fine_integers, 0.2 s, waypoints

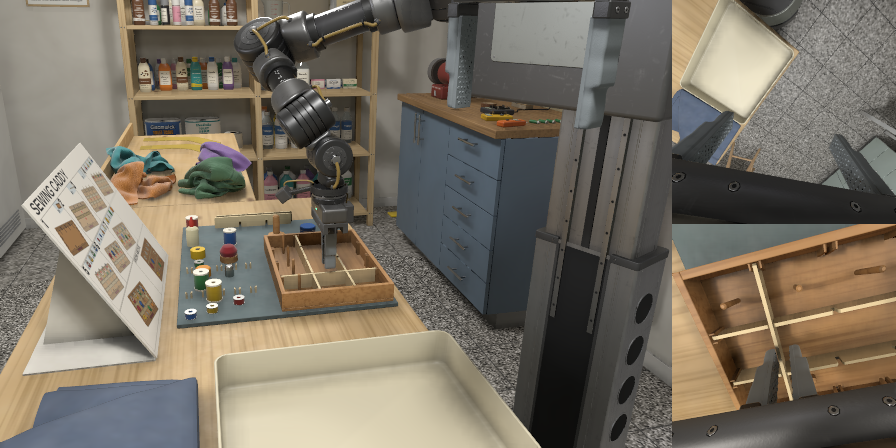R 321 -300 66, 0 0 -100, -40 -92 0, 14. L 539 246 445, 0 0 -100, 0 100 0, 110. Base. Camera 928 524 505, -57 -75 -34, -80 60 1
32135,-29968,6573,-30747,6408,8,1432,53866,24564,44535,1,-31399,14,11000,0,0,0

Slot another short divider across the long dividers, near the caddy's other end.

30441,-33823,8022,-30738,6486,14,1432,53810,24502,44575,-5,-31408,11,11000,0,0,0
